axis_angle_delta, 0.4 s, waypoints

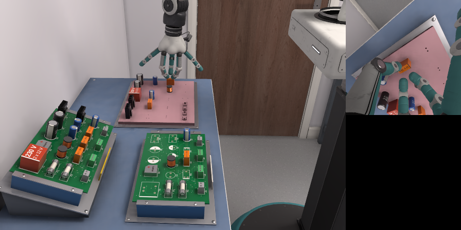R 525 -255 46, 8 0 -100, 0 100 0, 22, tips 0 -19 147, 112 -36 129, 11 15 147, -11 15 146, -113 -37 129. Base. Camera 454 846 516, 5 -86 -51, -100 -5 -1

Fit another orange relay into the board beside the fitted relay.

position: 0.0 0.0 -1.8; gripper: 2.2; thumb: 0.0 0.0 0.0; index: 0.0 0.0 0.0; middle: 0.0 0.0 0.0; ring: -0.1 0.1 0.0; little: 0.0 0.0 0.0
base: 0.0 0.0 0.0
